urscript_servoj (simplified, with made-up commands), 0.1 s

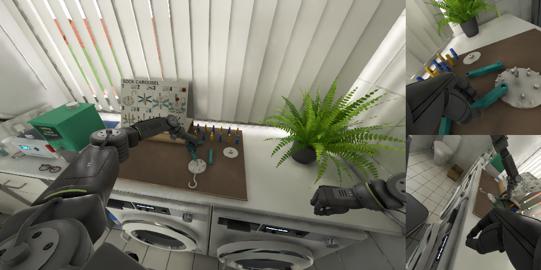R joints 94 67 -103 108 121 -59 -61, 444 -219 125, 0 0 -100, 0 100 0, 0, tips 12 35 104, 15 44 106, 6 37 57, -8 35 50, -18 33 46. L joints 75 47 -92 52 131 -59 -56, 599 307 39, -18 -17 -97, -66 75 -1, 9, tips 13 -27 104, 19 -48 105, 5 -48 105, -9 -36 47, -18 -35 43. Torso joints 780. Base. Head 24 38. Camera 133 35 573, 72 32 -62, 41 -91 0
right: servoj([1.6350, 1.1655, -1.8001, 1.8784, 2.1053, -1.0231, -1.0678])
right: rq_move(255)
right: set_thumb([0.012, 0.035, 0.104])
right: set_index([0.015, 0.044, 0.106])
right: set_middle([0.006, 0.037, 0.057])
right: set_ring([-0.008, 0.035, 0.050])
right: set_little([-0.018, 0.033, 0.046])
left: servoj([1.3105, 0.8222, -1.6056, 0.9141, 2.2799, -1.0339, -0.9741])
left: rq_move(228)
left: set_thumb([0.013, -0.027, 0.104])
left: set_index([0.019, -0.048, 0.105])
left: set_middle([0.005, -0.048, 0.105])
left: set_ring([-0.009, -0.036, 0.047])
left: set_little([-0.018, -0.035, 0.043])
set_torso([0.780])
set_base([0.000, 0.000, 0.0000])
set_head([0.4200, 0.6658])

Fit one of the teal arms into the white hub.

right: set_thumb([0.013, 0.038, 0.103])
right: set_index([0.014, 0.041, 0.104])
right: set_middle([0.006, 0.037, 0.058])
right: set_little([-0.017, 0.033, 0.046])
left: servoj([1.2953, 0.8098, -1.6002, 0.8932, 2.2830, -1.0309, -0.9894])
left: rq_move(255)
left: set_thumb([0.013, -0.048, 0.096])
left: set_index([0.018, -0.038, 0.101])
left: set_middle([0.004, -0.036, 0.099])
left: set_ring([-0.009, -0.036, 0.046])
set_base([0.000, 0.000, 0.0001])
